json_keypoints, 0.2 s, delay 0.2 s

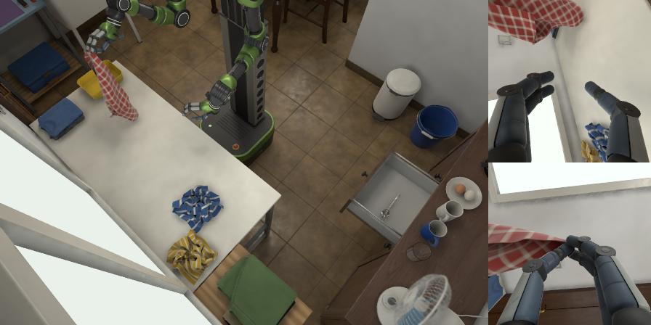R 604 -176 796, 96 26 2, -2 0 100, 0, tips 0 -3 145, 12 4 147, -12 3 146. L 453 177 492, 64 -62 -46, -33 32 -89, 46, tips 0 32 146, 12 -31 147, -12 -31 146. Base. Camera 883 993 1827, -29 -31 -91, -68 73 -3
{"right": {"points": [488.1, -207.3, 793.5, 604.0, -175.6, 785.6, 603.7, -175.7, 805.6], "thumb": [0.0, -3.1, 145.4], "index": [11.5, 3.7, 147.2], "middle": [-11.5, 3.0, 146.4]}, "left": {"points": [375.9, 250.5, 547.2, 441.6, 187.3, 462.4, 463.5, 165.9, 521.4], "thumb": [0.0, 32.3, 145.6], "index": [11.5, -31.3, 146.7], "middle": [-11.5, -31.1, 146.5]}, "base": [0.0, 0.0, 0.000]}

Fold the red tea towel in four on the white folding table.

{"right": {"points": [493.7, -206.4, 799.4, 609.9, -175.4, 793.8, 609.2, -175.7, 813.8], "thumb": [0.0, 23.5, 128.3], "index": [11.5, -18.3, 134.8], "middle": [-11.5, -17.5, 135.2]}, "left": {"points": [375.6, 251.1, 541.7, 439.2, 187.8, 454.8, 462.0, 164.4, 516.3], "thumb": [0.0, 34.2, 145.6], "index": [11.5, -33.4, 146.7], "middle": [-11.5, -32.7, 146.4]}}
